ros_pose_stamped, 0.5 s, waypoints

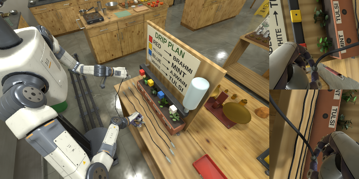R 481 -203 63, 65 -41 -64, 54 84 0, 3, tips 18 35 106, 19 59 108, 6 45 62, -10 43 55, -22 42 50. L 480 126 233, 47 60 -64, -79 62 0, 3, tips 18 -34 106, 19 -58 108, 6 -45 62, -10 -43 56, -22 -42 50. Base. Camera 342 -554 885, 18 61 -77, 94 -34 -5
right_pose: {position: {x: 0.4813, y: -0.2028, z: 0.0627}, orientation: {x: 0.254, y: 0.869, z: -0.120, w: 0.407}}
right_gripper: {position: 0.0026}
right_thumb: {thumb_x: 0.0176, thumb_y: 0.0346, thumb_z: 0.1060}
right_index: {index_x: 0.0191, index_y: 0.0588, index_z: 0.1084}
right_middle: {middle_x: 0.0063, middle_y: 0.0455, middle_z: 0.0621}
right_ring: {ring_x: -0.0097, ring_y: 0.0433, ring_z: 0.0554}
right_little: {little_x: -0.0217, little_y: 0.0417, little_z: 0.0504}
left_pose: {position: {x: 0.4798, y: 0.1265, z: 0.2327}, orientation: {x: -0.396, y: 0.816, z: 0.184, w: 0.380}}
left_gripper: {position: 0.0026}
left_thumb: {thumb_x: 0.0182, thumb_y: -0.0340, thumb_z: 0.1059}
left_index: {index_x: 0.0194, index_y: -0.0583, index_z: 0.1081}
left_middle: {middle_x: 0.0063, middle_y: -0.0450, middle_z: 0.0621}
left_ring: {ring_x: -0.0097, ring_y: -0.0431, ring_z: 0.0558}
left_little: {little_x: -0.0218, little_y: -0.0420, little_z: 0.0505}
base: {forward: 0.0000, left: 0.0000, turn_left: 0.000}

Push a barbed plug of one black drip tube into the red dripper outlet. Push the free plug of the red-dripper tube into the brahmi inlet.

right_pose: {position: {x: 0.5163, y: -0.1747, z: 0.0559}, orientation: {x: 0.094, y: 0.902, z: -0.044, w: 0.418}}
right_gripper: {position: 0.0000}
right_thumb: {thumb_x: 0.0195, thumb_y: 0.0506, thumb_z: 0.0970}
right_index: {index_x: 0.0223, index_y: 0.0417, index_z: 0.0975}
right_ring: {ring_x: -0.0098, ring_y: 0.0435, ring_z: 0.0551}
right_little: {little_x: -0.0214, little_y: 0.0417, little_z: 0.0504}
left_pose: {position: {x: 0.5031, y: 0.1014, z: 0.2409}, orientation: {x: -0.231, y: 0.876, z: 0.103, w: 0.410}}
left_gripper: {position: 0.0000}
left_thumb: {thumb_x: 0.0197, thumb_y: -0.0514, thumb_z: 0.0967}
left_index: {index_x: 0.0220, index_y: -0.0414, index_z: 0.0972}
left_middle: {middle_x: 0.0063, middle_y: -0.0447, middle_z: 0.0626}
left_ring: {ring_x: -0.0100, ring_y: -0.0426, ring_z: 0.0557}
left_little: {little_x: -0.0212, little_y: -0.0414, little_z: 0.0505}
